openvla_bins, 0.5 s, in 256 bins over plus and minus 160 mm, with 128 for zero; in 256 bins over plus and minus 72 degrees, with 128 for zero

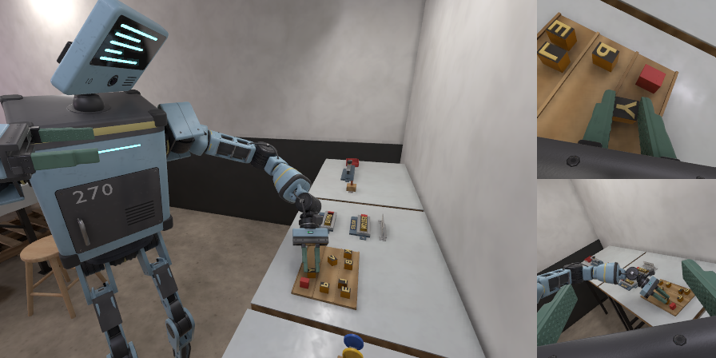R -297 -58 419, 82 -16 55, 56 40 -73, 110. L 133 276 788, -2 90 -43, -100 1 7, 24. Base. Camera 578, -3 -93 -36

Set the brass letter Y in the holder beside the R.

128 128 128 128 128 128 255 128 98 120 128 125 127 36 128 128 128
